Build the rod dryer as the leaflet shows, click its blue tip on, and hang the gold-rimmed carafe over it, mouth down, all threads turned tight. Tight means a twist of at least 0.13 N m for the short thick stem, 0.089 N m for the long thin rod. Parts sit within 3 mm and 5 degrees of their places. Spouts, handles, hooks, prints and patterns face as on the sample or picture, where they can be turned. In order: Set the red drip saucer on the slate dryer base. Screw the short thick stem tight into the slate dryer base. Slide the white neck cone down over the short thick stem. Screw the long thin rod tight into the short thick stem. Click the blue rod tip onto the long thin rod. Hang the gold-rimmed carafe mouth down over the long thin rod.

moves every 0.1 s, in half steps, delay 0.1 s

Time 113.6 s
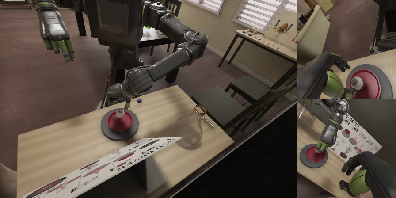C546 R434569366499600500554500416020t515530624i524564625m506564625r490540566l479539559e353537419 L485614351501600500580500441049t515485625i524421625m506421626r490460566l479460559e556553386

L571498554500476500500t500495500i500505500m500506500
L584498564500470500500t500496500i500504500m500506500
L591498565501468502500t500497499m500503499r500500499
L591500565501468502500t500498500i500502500m500503500
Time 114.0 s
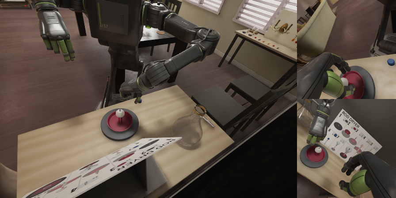C546 R434569367499600500554500416020t515530624i524564625m506564625r490540566l479539559e353537419 L501614363501600500590499457033t515477625i524430625m506429626r490460566l479460559e577552403

L591502559502468499500t500495499i500502499m500503499
L595506553502470499500t499500500i501500500m500501500
L598508545500470500500t500501500i500499500
L602512539500468500500
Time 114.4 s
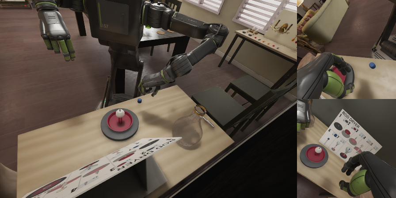C546 R434569366499600500554500416020t515530624i524564625m506564625r490540566l479539559e353537419 L522615375500600500598500480027t515474624i524432625m506432625r490460566l479460559e592552427

L604514529502468499500
L603516523502468499500
L604520514500468500500e512502578
L605522507500468500500e505504563
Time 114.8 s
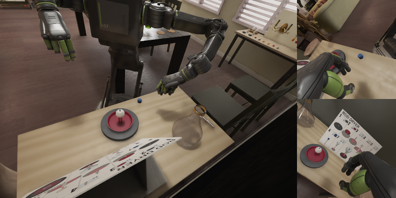C546 R434569366499600500554500416020t515530624i524564625m506564625r490540566l479539559e353537419 L545619381500600500600500504029t515475624i524431625m506431625r490460566l479460559e597552447

L606524498500468500500e502502545
L605526492499468498500e501500528
L602530484501470497500r500500501e498502510
L600532479502470499500
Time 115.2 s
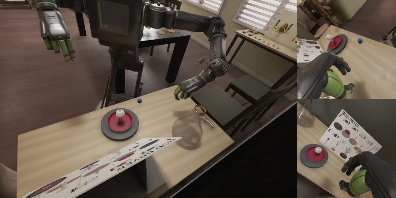C546 R434569366499600500554500416020t515530624i524564625m506564625r490540566l479539559e353537419 L568625380500600500596500528030t515475624i524431625m506431625r490460566l479460559e597553453

L598532471500468500500
L600534470499468498500
L598534469499470498500
L592536471499470498500
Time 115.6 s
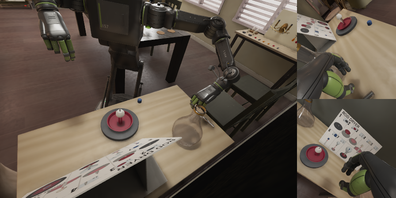C546 R434569366499600500554500416020t515530624i524564625m506564625r490540566l479539559e353537419 L591632374499600501587500550030t515475624i524431625m506431625r490460566l479460559e597553447

L563544479499480498500
L529550492499490498500
L508532499
hold
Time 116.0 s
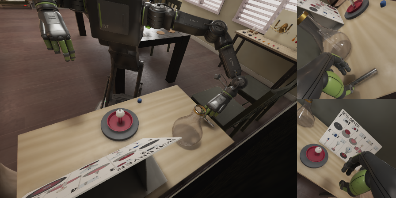C546 R434569366499600500554500416020t515530624i524564625m506564625r490540566l479539559e353537419 L602643370499600501580500560030t515476624i524431625m506431625r490460566l479460559e595555438

hold
hold
hold
hold
